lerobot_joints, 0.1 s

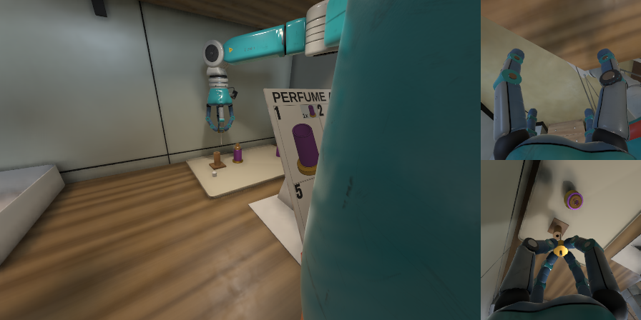R joints 64 85 -67 83 -83 84 59, 464 -526 145, 0 0 -100, -69 73 0, 17, tips 0 -15 123, 15 0 123, 0 15 123, -15 0 122. L joints 82 43 -68 123 -88 93 6, 335 105 165, 0 0 -100, 0 -100 0, 126, tips 0 73 123, 73 0 123, 0 -73 123, -73 0 123. Torso joints 480. Base. Head -60 23. Camera 123 -80 259, 47 -79 -39, -86 -51 0
{"right_j1.pos": 64.4, "right_j2.pos": 84.6, "right_j3.pos": -66.7, "right_j4.pos": 83.0, "right_j5.pos": -82.9, "right_j6.pos": 83.6, "right_j7.pos": 59.5, "right_grip.pos": 14, "right_thumb_x.pos": 0.0, "right_thumb_y.pos": -15.4, "right_thumb_z.pos": 122.5, "right_index_x.pos": 15.3, "right_index_y.pos": 0.0, "right_index_z.pos": 122.6, "right_middle_x.pos": 0.0, "right_middle_y.pos": 15.3, "right_middle_z.pos": 122.7, "right_ring_x.pos": -15.4, "right_ring_y.pos": 0.0, "right_ring_z.pos": 122.4, "left_j1.pos": 82.1, "left_j2.pos": 43.2, "left_j3.pos": -67.6, "left_j4.pos": 122.9, "left_j5.pos": -88.5, "left_j6.pos": 92.8, "left_j7.pos": 5.9, "left_grip.pos": 100, "left_thumb_x.pos": 0.0, "left_thumb_y.pos": 72.7, "left_thumb_z.pos": 123.1, "left_index_x.pos": 72.8, "left_index_y.pos": 0.0, "left_index_z.pos": 123.1, "left_middle_x.pos": 0.0, "left_middle_y.pos": -72.8, "left_middle_z.pos": 123.1, "left_ring_x.pos": -72.8, "left_ring_y.pos": 0.0, "left_ring_z.pos": 123.1, "t1.pos": 479.5, "forward.pos": 0.0, "left.pos": 0.0, "turn_left.pos": 0.0, "pan.pos": -59.6, "tilt.pos": 22.9}

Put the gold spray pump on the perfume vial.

{"right_j1.pos": 63.2, "right_j2.pos": 86.1, "right_j3.pos": -65.3, "right_j4.pos": 82.9, "right_j5.pos": -82.6, "right_j6.pos": 84.1, "right_j7.pos": 31.4, "right_grip.pos": 2, "right_thumb_x.pos": 0.0, "right_thumb_y.pos": 0.6, "right_thumb_z.pos": 113.5, "right_index_x.pos": -6.7, "right_index_y.pos": 0.0, "right_index_z.pos": 108.6, "right_middle_x.pos": -1.0, "right_middle_y.pos": -7.6, "right_middle_z.pos": 108.8, "right_ring_x.pos": 7.6, "right_ring_y.pos": 0.0, "right_ring_z.pos": 108.4, "left_j1.pos": 82.1, "left_j2.pos": 43.2, "left_j3.pos": -67.6, "left_j4.pos": 122.9, "left_j5.pos": -88.5, "left_j6.pos": 92.8, "left_j7.pos": 5.9, "left_grip.pos": 100, "left_thumb_x.pos": 0.0, "left_thumb_y.pos": 72.7, "left_thumb_z.pos": 123.1, "left_index_x.pos": 72.8, "left_index_y.pos": 0.0, "left_index_z.pos": 123.1, "left_middle_x.pos": 0.0, "left_middle_y.pos": -72.8, "left_middle_z.pos": 123.1, "left_ring_x.pos": -72.8, "left_ring_y.pos": 0.0, "left_ring_z.pos": 123.1, "t1.pos": 479.5, "forward.pos": -0.2, "left.pos": 0.0, "turn_left.pos": 0.0, "pan.pos": -59.5, "tilt.pos": 22.9}
